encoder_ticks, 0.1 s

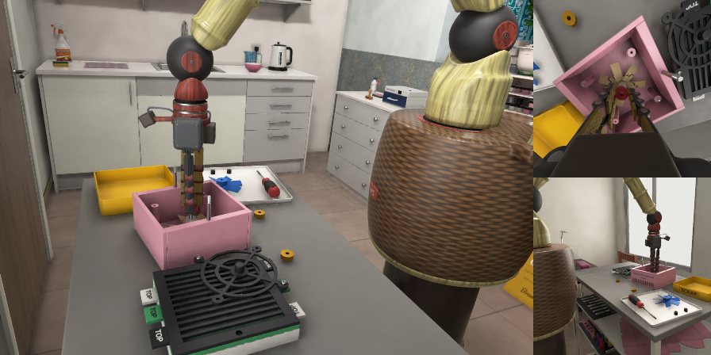R joints -14 29 41 74 1 36 -169, 628 147 91, 0 1 -100, -4 100 1, 25. Torso joints 368. Camera 510 848 434, -4 -93 -37, -100 2 7
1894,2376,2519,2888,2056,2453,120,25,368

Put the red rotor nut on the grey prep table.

1894,2374,2519,2889,2054,2455,122,23,368
